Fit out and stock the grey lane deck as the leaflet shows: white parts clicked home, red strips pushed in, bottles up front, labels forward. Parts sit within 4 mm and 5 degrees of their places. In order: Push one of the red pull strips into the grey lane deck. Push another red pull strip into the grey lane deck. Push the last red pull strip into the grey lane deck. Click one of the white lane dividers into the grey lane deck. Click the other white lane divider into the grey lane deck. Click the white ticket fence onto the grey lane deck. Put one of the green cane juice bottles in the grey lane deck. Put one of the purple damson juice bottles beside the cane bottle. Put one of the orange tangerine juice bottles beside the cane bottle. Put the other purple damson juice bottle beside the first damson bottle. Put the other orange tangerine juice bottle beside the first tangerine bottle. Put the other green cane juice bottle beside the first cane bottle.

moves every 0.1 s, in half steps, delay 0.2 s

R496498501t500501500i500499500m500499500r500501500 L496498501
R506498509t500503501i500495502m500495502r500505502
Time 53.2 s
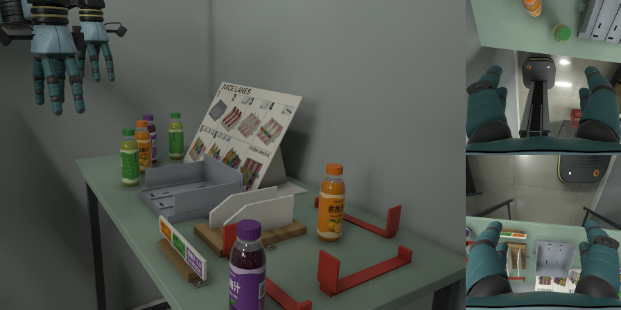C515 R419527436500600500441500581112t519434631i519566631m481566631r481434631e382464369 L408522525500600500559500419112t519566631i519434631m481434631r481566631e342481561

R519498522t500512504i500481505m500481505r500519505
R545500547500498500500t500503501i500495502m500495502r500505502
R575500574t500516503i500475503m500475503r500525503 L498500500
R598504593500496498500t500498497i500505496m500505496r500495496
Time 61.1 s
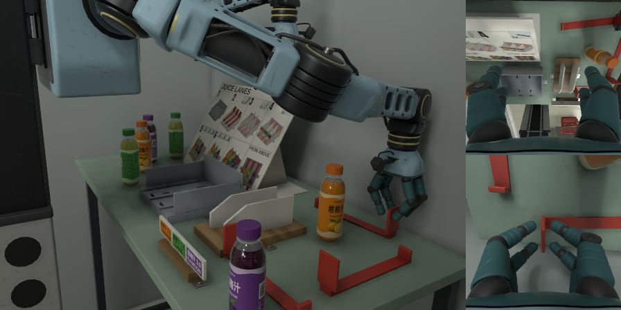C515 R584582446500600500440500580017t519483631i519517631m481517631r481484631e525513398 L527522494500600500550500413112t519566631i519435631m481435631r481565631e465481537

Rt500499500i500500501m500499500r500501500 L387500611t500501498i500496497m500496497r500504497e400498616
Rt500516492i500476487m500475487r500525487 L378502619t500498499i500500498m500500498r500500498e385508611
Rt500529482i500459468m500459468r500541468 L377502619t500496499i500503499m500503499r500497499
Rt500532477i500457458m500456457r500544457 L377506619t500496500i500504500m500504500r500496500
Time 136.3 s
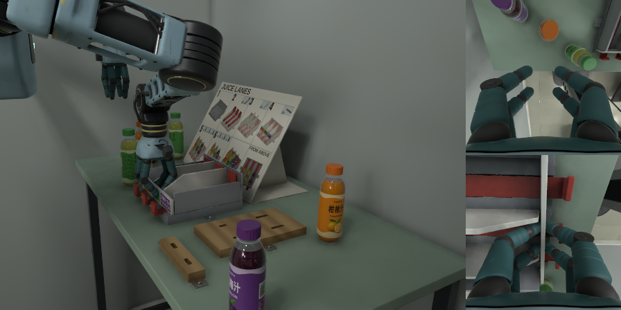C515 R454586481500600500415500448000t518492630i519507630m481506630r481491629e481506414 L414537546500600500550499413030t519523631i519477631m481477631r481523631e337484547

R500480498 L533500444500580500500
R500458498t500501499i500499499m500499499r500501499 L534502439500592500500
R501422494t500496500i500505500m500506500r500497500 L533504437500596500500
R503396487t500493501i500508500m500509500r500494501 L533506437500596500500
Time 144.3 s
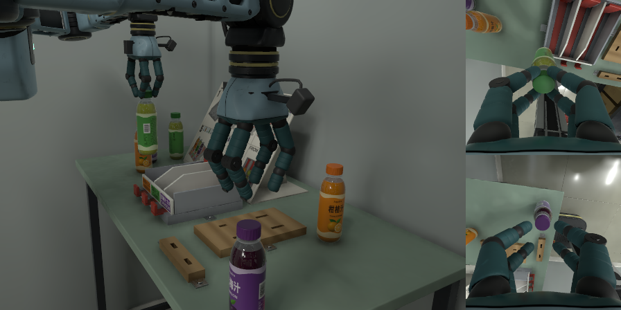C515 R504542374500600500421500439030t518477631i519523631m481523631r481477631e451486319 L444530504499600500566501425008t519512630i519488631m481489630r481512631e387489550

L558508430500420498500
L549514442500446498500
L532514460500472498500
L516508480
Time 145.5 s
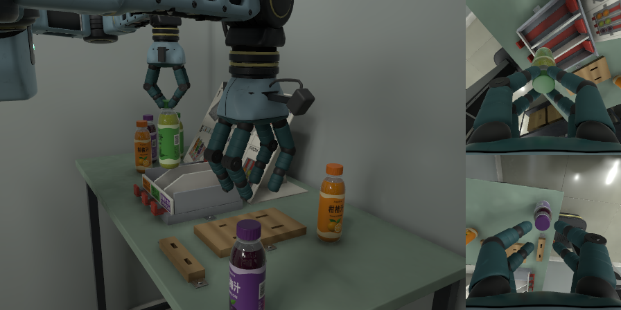C515 R505543374500600500421500439030t518477631i519523631m481523631r481477631e451486319 L461533485500600500600500492008t519512630i519488631m481489630r481512631e407490539

R497538503 L494534499500498500500
R497564505 L494558499
R497578505i500499500m500499500r500501500 L491572498
R495572505500500500500t500506499i500491498m500490498r500509498 L493578497
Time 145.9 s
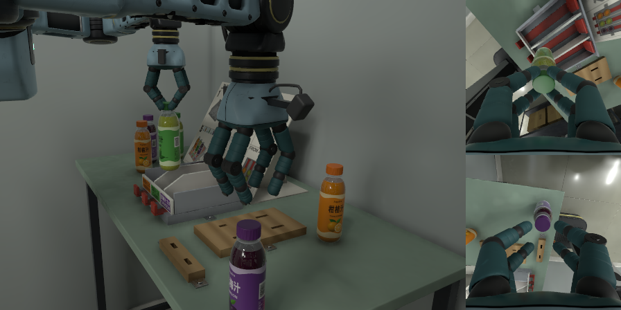C515 R504544374500600501421500439030t518477631i519523631m481523631r481477631e451486319 L461535485500600500600500492008t519512630i519488631m481489630r481512631e407491539

R497554503t500503500i500498500m500497500r500502500 L491576498
R496530501t500508498i500489497m500488497r500511497 L492558500
Rt500499501i500502501m500502501r500498501 L494538499
L496518499
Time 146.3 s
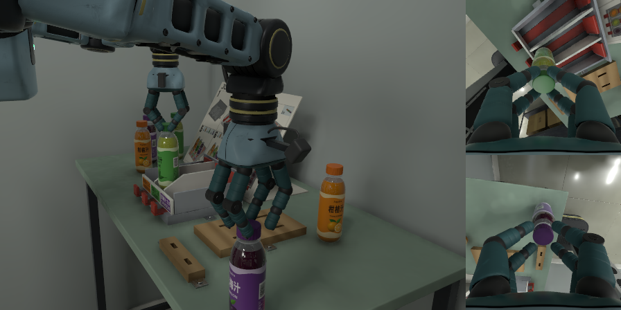C515 R505557375500600500421500439022t518481631i519518630m481518631r481482630e454486320 L460549485499600500600501493008t519512630i519488631m481489630r481512631e406497539

Rt500497501m500506501r500495501 Lt499497499i501508496m501506497r501492497
Rm500503500
hold
hold
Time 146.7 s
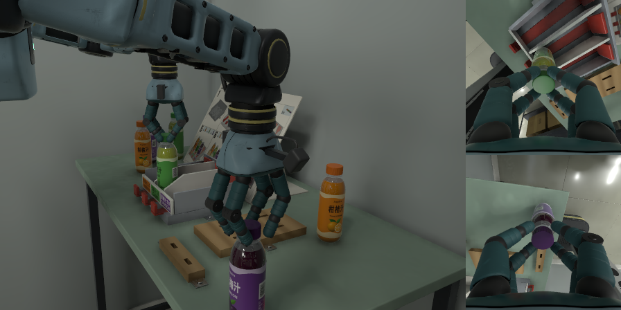C515 R504559375500600500421500439023t518480631i519519631m481519631r481481631e454486320 L460553485500600500600500493008t519512630i519488630m481489630r481512631e405499539

hold
hold
R497498503
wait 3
R498496502i500499500 Lt500498500i501506498m501504499r501494498
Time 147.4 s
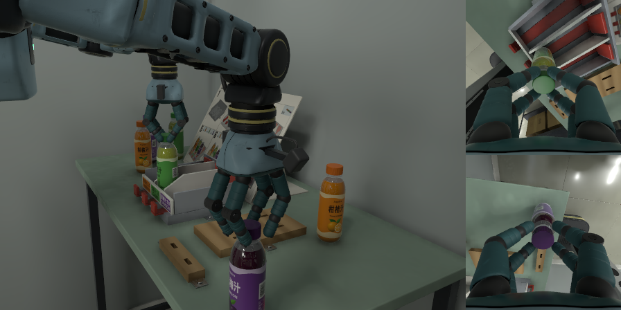C515 R504559375500600500421500439024t518480631i519520631m481520631r481479631e454486320 L460553485500600500600500493008t518512630i519489630m481489630r481512631e405499539

Rt500504499i500494498m500495499r500505499 L498498500t500499500i500502500m500501500r500498500
Rt500505500i500495500m500495500r500504500 Lt500501500i500499500m500499500r500501500
R496498501t500505500i500495500r500504500 L498498500t500503500i500497500m500497500r500503500
Rt500504501i500497501m500496501r500504501 Lt500503500m500497500r500503500
Rt500505500i500495500m500496500r500504500 Lt500503500i500498500
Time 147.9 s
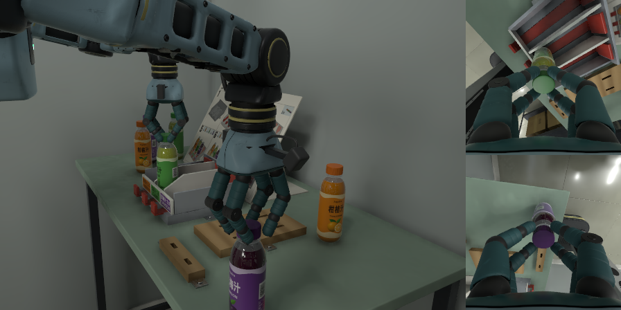C515 R504559376500600500421500439017t518483631i519516630m481518631r481482630e454486320 L460553485500600500600500493010t519513630i519487630m481488630r481513631e406499539

Rt500500499i500501500m500495500r500504500 Lt500501500
Rt500499500i500501500m500499500r500505500 Li500499500
Rt500504498i500495498m500496498r500504498 Li500499499m500499499
R498498500t500508498i500490497m500492497r500507497
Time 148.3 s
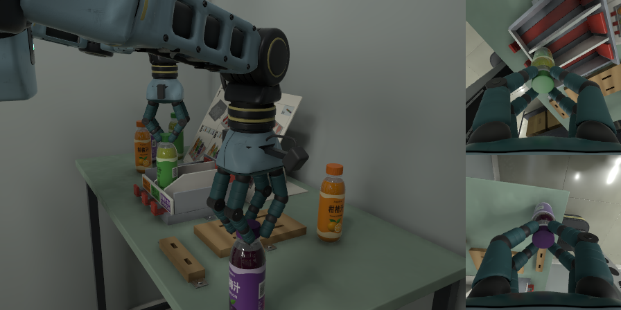C515 R504559376500600500421500439013t518486631i519515631m481514631r481486631e454486320 L460553485500600500600500493015t519516630i519485630m481485630r481516631e406499539

Rt500506498i500491497m500493497r500505497
Ri500493498r500505498 Lt500503500i500497500m500497501r500504500
L496496501t500504500i500496501m500496501r500505500
L496490501t500506500i500494501m500493501r500506500
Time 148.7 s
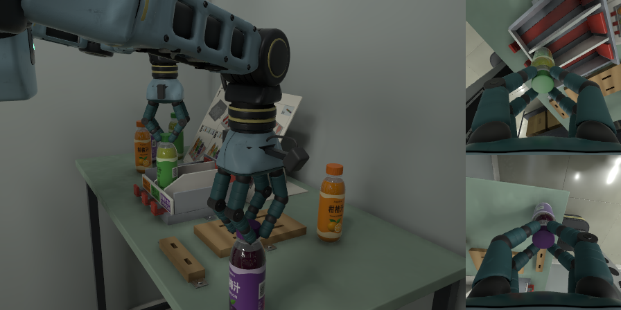C515 R504559375500600500421500439008t519488631i519512631m481512631r481487630e454486320 L460553485500600500600500493016t519516630i519484630m481485629r481516631e406499539

L496472501r500505500
L495454505t500503501m500496501
L486440528
L472438559500502500500
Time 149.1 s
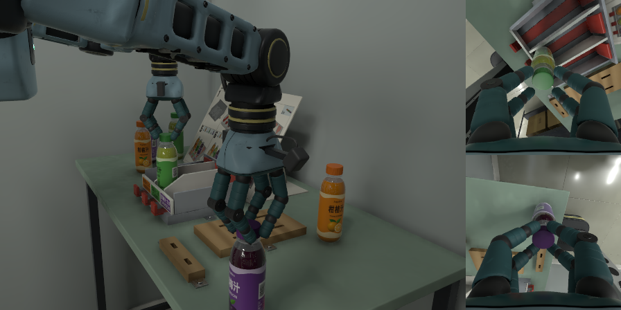C515 R504559375500600500421500439008t519488630i519512631m481512631r481487630e454486320 L460551485500600500600500493028t519522630i519478630m481478631r481522631e406498539

R496488501 L455450602500510500500
R497478503 L439464634500522500500
R494454510 L429480655500538502500
R489434523 L425488664500552502500
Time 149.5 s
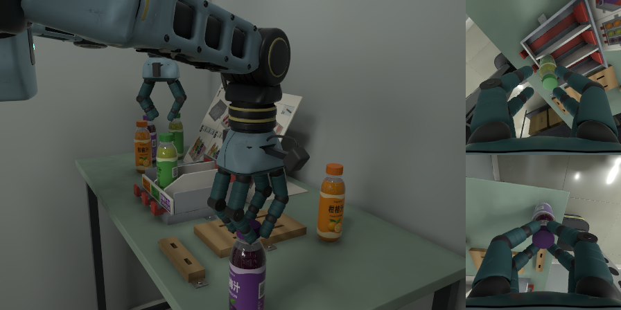C515 R504558375500600500421500439008t519488630i519512631m481512631r481487630e454486320 L456541495500600500600500490029t519523631i519478631m481477631r481523631e399494544

R477418552 L426496666500560502500
R465414585t500505499i500493497m500493498r500506498 L426500666500560502500
R454422618500498500500t500505498i500492496m500493497r500507497 L427504663500548502500e379480508
R447436641500496502500i500491496m500492497r500508497 L430510657502534500500e400478499
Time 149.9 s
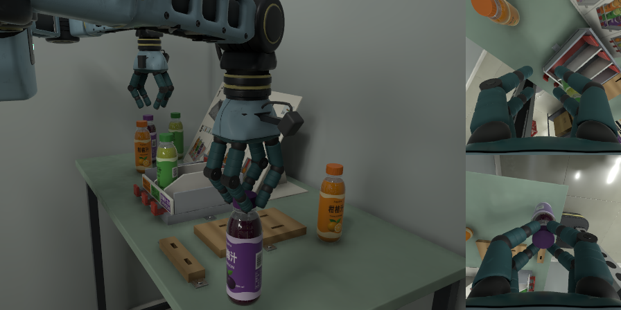C515 R502548380500600500421501439008t519488630i519512631m481512631r481487630e454485320 L444539522500600500593499462029t519523631i519478631m481477631r481523631e376491552

R443452652t500506498 L442514629502520500500e425484496
R441464654500496502500e610482603 L455516594
R440474656e608476620 L473512553
R438480657500496500500e602476639
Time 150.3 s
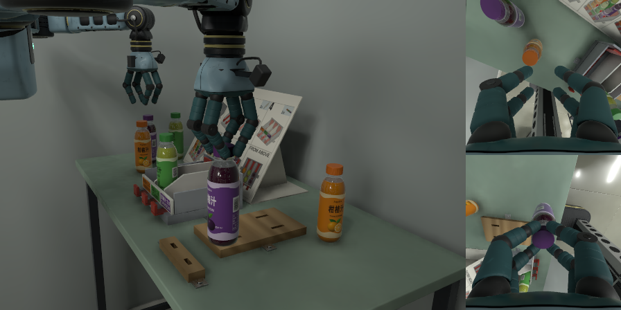C515 R494537404500600500422500438006t519489630i519512630m481512630r481488630e468484329 L433541547500600499583499445029t519523631i519478631m481477631r481523631e358488553

R438484657e589476653 L495502505
R436486657502496502500
R436490659502496502500
R436492659504496501500
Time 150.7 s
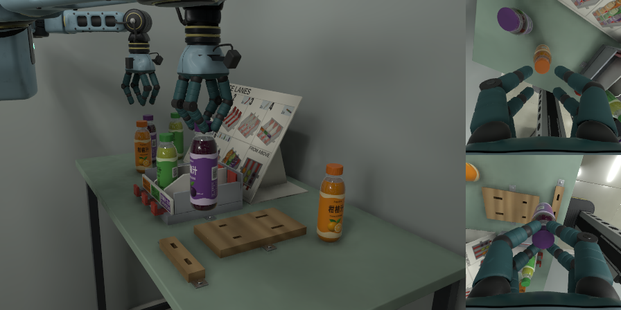C515 R485534430500600499423499436006t519490631i519512630m481512630r481488630e485480351 L431542552500600500583500444029t519523631i519478631m481477631r481523631e354487552

R436496657
R440498648504498501500
R450498619
R461498586
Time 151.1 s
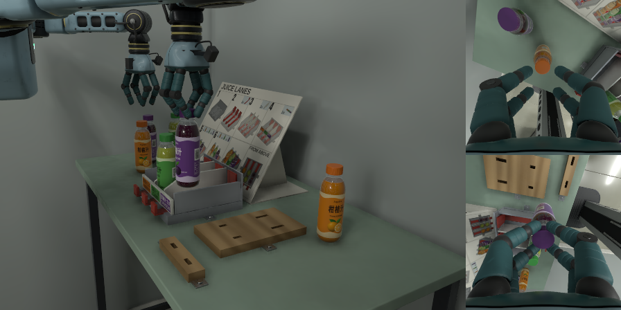C515 R475533457500600499424499435006t519490631i519512630m481512630r481488630e493478379 L431542552500600500583500444029t519523631i519478631m481477631r481523631e354487552

R478498548
hold
R497498503502500500500
hold
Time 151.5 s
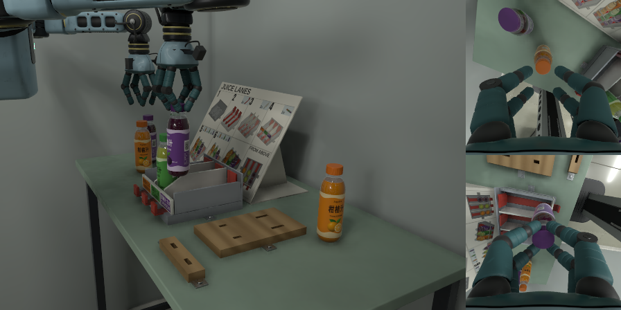C515 R469533471500600499424499434006t519490631i519512630m481512630r481488630e491478397 L431542552500600500583500444029t519523631i519478631m481477631r481523631e354487552

hold
hold
hold
hold
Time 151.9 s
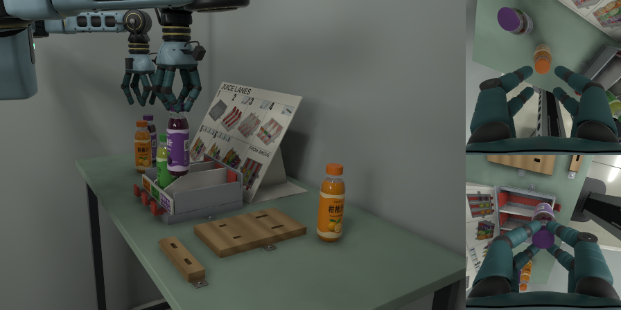C515 R469533472500600500425500434006t519490631i519512630m481512630r481488630e491478398 L431542552500600500583500444029t519523631i519478631m481477631r481523631e354487552

R501498494 L501498496
hold
hold
L499498496
hold
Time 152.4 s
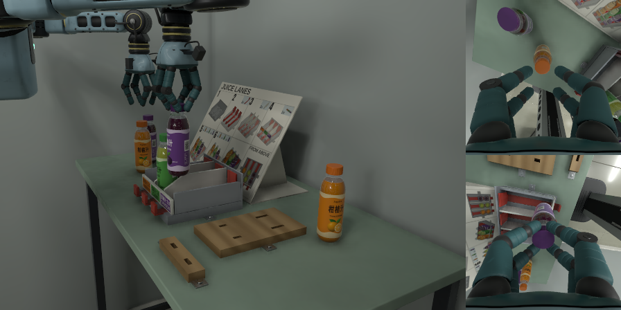C515 R469533471500600500424500434006t519490631i519512630m481512630r481488630e491478398 L431542552500600500583500444029t519523631i519478631m481477631r481523631e355487552

hold
R499514496500498500500 L498516498
R499534496500496500500 L496536499
R497560497502494500500 L496564499
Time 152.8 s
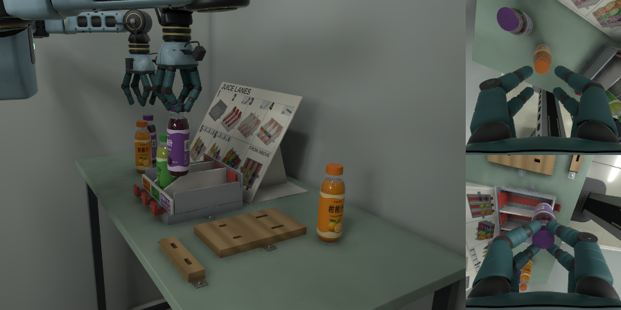C515 R469533471500600500425500434006t519490631i519512630m481512630r481488630e491478398 L431542552500600500583500444029t519523631i519478631m481477631r481523631e355487552

R497574497 L496580499t500499500m500501500r500499500
R495580495502496498500e502530502 L496574499t500495498i500504499m500506498r500494498
R494574493e498528502 L497556497t500497500i500502501m500502500r500497500
R494558493e499520504 L497530497t500497499i500504499m500505499r500495499
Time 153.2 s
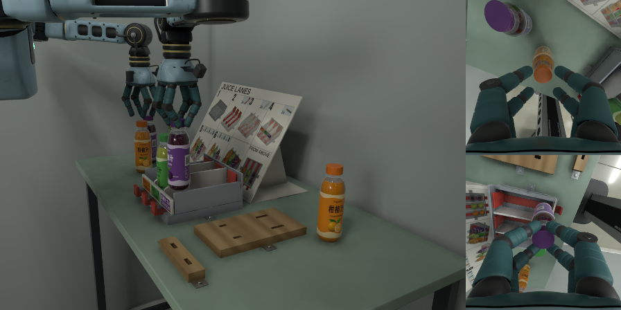C515 R469543471500600500426500432006t519490630i519512630m481512630r481488630e491482398 L431553552500600500583500444029t519523631i519478631m481478631r481523631e355489552

R497538495 Lt500501501i500499501m500499501r500501501
R499518496 Lt500501500i500500501
R499506496 L499498496i500499501
R499502496 Lm500499500r500501500
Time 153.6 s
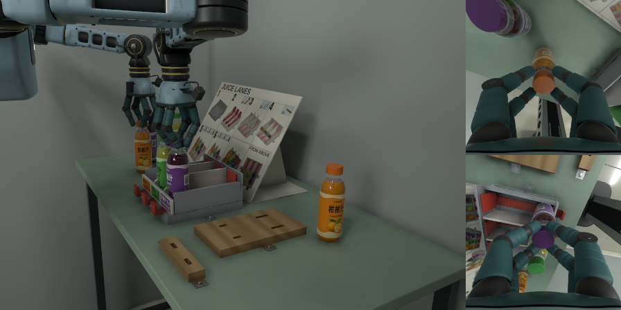C515 R468553471501600500427501432006t519490630i519512630m481512630r481488630e491486398 L431559552500600500583500444023t519519631i519480630m481481631r481519630e355491552

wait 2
R500500498i500492497 Lt500499500i500501500m500501500r500499500
R499498496t499501499i500495498m500496498r500504498 Lt500497499i500506498m500506498r500494498
Rt499496500i500502500m500502500r500498500 L500498498t500496500i500505500m500505500r500495500
R499498496t499492501i500507501m500507501r500494501 Lt500496500i500505500m500504500
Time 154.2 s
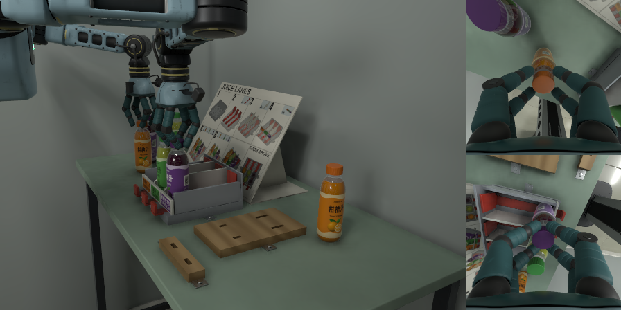C515 R468553471501600500427501432005t519490630i519511630m481511630r481488630e491486398 L431559552500600500583500444025t519521631i519480631m481480631r481521631e355491552

Ri500507501m500507501r500494501 Lt500497501i500504501m500503501r500497501
Rt500494501i500507501m500507501r500494501 Lt500496500i500505500m500504500r500496500
Rt500498500r500497500 Lt500496500i500505500m500505500r500495500
Ri500501500m500501500r500499500 Lt500495500i500501500m500499500r500501500
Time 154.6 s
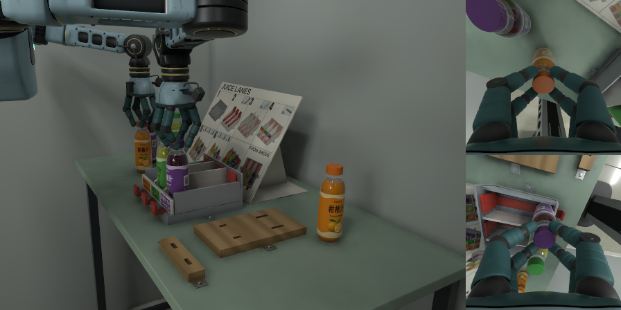C515 R468553471501600500427501432014t519484631i519515631m481515631r481485631e491486398 L431559552500600500583500444016t519516631i519485631m481484631r481516631e355491552

Lt500496500m500499500r500501500
Rm500499500 Lt500495500
Ri500499500 Lt500494500
Lt500494500
Li500502499m500502499r500499499
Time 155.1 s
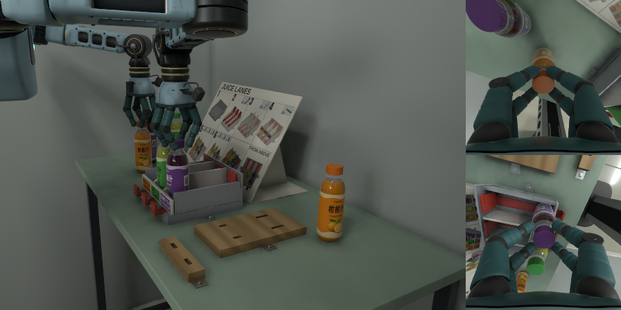C515 R468553471501600500427501432022t519481631i519519631m481519631r481481631e491486398 L431559552500600500583500444009t519511631i519486632m481485631r481516631e355491552

Lt500496498i500508498m500507498r500494498
Lt500494496i500512495m500511496r500490496
R500498498t500498500i500502500m500502500r500498500 Li500511496r500491497
R500496498 Lt499496498i500508497m500508497r500493498
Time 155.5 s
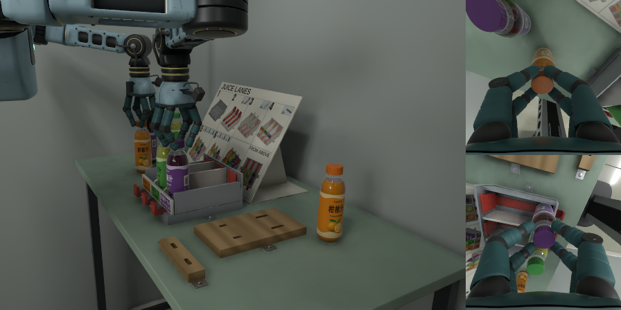C515 R468553471501600500427501432021t519481631i519519631m481519631r481481631e491486398 L431559552500600500583500444005t519508632i519487632m481484631r481514631e355491552

R500490498t500496500i500504500m500504500r500496500 Li500506498m500507498r500494499
R499474496
R501458496 Lr500494498
R520444489500496500500
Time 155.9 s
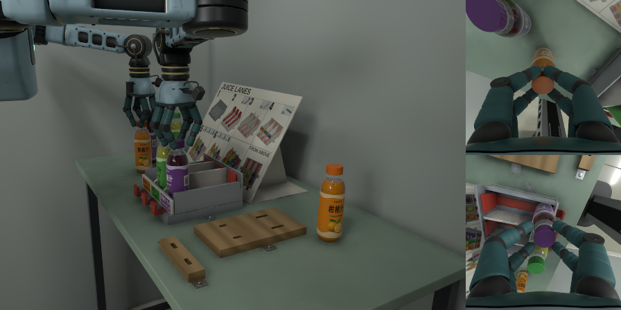C515 R468552471501600500427501432027t519478631i519521631m481521631r481478631e491486398 L431559552500600500583500444003t519508631i519489631m481486631r481513631e355491552

R547442480500488500500 L500496498
R588450462500468500500 L500490498
R622462449500446500500 L501478496
R644476438500426500500 L502456491500504500500
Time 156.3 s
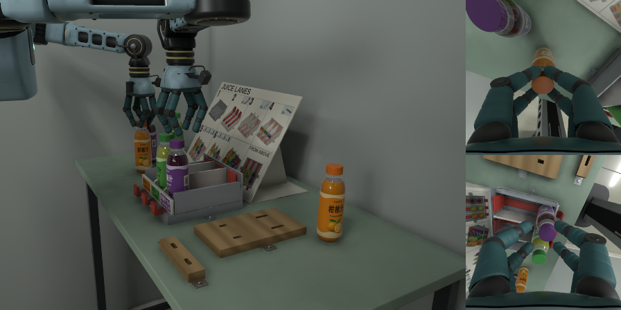C515 R471545470501600501428501430030t519477631i519523631m481523631r481477631e492482396 L431559552500600500583500444003t519508631i519489631m481486631r481513631e355491552

R653486434500416500500 L505436485500510500500
R655492433500410498500 L510418469500526500500
R656498435500408498500 L518414453500544500500t500495498i500508497m500509497r500493497
R656500435500408498500 L528420430500562500500t500494497i500509496m500510496r500492497
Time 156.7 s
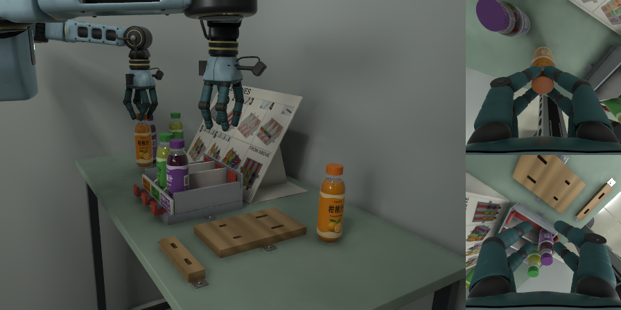C515 R497539459499600501465501406030t519477631i519523631m481523631r481477631e493481383 L431552551500600500581500441003t519508631i519489631m481485631r481513631e355490552

R656504435500410498500 L536432412500576500500
R654506436499420496500 L544446392500586502500
R644510438499432496500 L549456379500594500500e586492502
R614514451499454496500 L553468368500600500500
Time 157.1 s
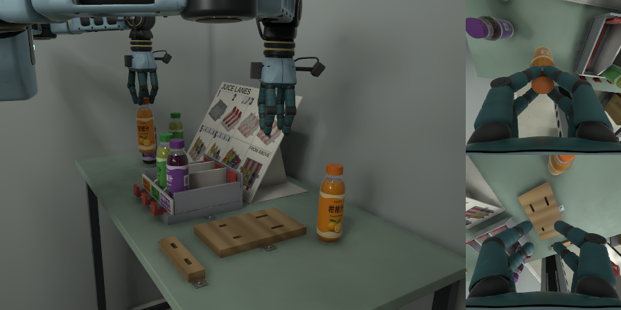C515 R523539449498600500517501401030t519477631i519523631m481523631r481477631e493482378 L436539540501600500555500417002t519508631i519490631m481486631r481513631e359488553

R580516464499474496500 L554476363498602500500
R543512480 L553484366498594500500
R518506490 L548490375498578500500
L541494395500552498500
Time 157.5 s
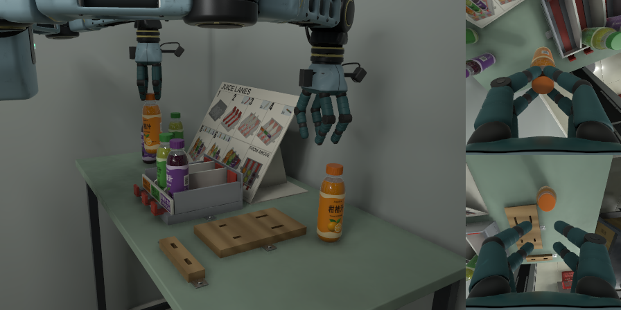C515 R542542441499600500542501409030t519477631i519523631m481523631r481477631e493484382 L446534518500600501500501400002t519508631i519490631m481486631r481513631e375488553

L530496422500530498500
L516498453
hold
hold
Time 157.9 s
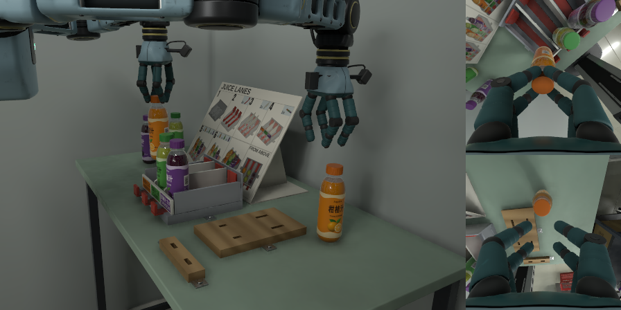C515 R544542440500600500542500409030t519477631i519523631m481523631r481477631e493484382 L453533501500600501470501405002t519507630i519490631m481486631r481513631e392488548

hold
hold
hold
hold
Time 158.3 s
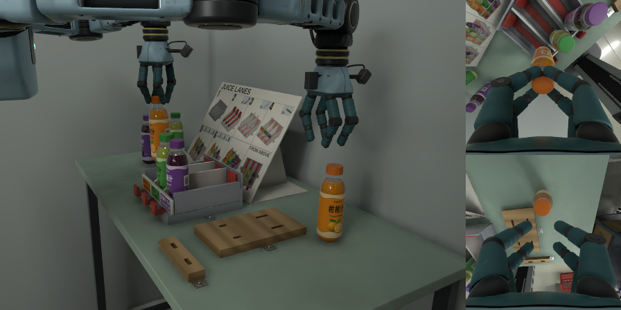C515 R544542441500600500542500409030t519477631i519523631m481523631r481477631e493484382 L453533500500600500469500405002t519507630i519490631m481486631r481513631e394488547

hold
R496498501 L496498501
hold
hold
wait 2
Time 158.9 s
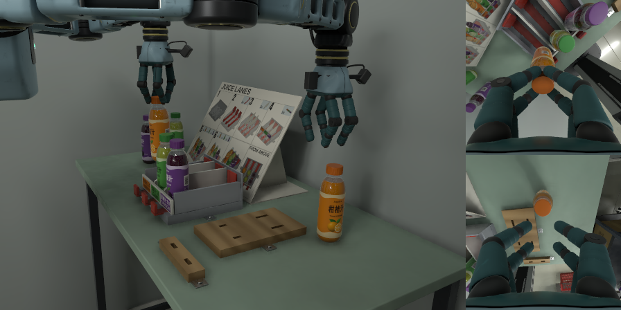C515 R544542441500600500542500409030t519477631i519523631m481523631r481477631e493484382 L453533500500600500469500405002t519507630i519490631m481486631r481513631e394489547

L498514498500500502500
L498534498501502504500
L495558497
L495572497501504504500
L493578497501502504500
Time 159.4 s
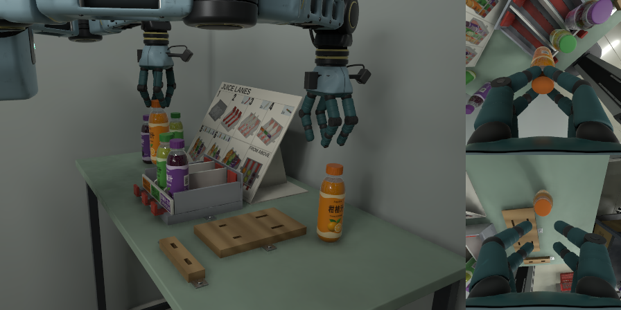C515 R544542441500600500542500409030t519477631i519523631m481523631r481477631e493484383 L453537500499600500469500405002t519507630i519490631m481486631r481513631e394489547

L493576497
L493558497
L495538497
L496518499
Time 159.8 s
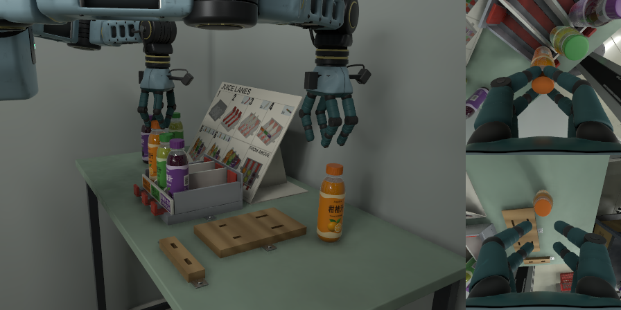C515 R544542441500600500542500409030t519477631i519523631m481523631r481477631e493484382 L452550499496600501468500405002t519507630i519490631m481486631r481513631e394495546

hold
hold
hold
hold
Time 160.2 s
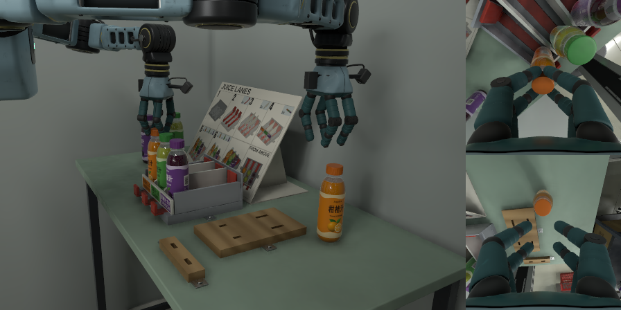C515 R544542441500600500542500409030t519477631i519523631m481523631r481477631e493484382 L452553499497600501468500405001t519507630i519490630m481486631r481513631e394497546

Lt499496498i500507497m500508497r500493497
L498498498t499501500i500501499m500504499r500497499
Lt499509500i500494500m500497500r500504500
L498496498t500510500i500492500m500495500r500505500
Lt500510500i500492501m500495500r500505500
Lt500505501i500493501m500496500
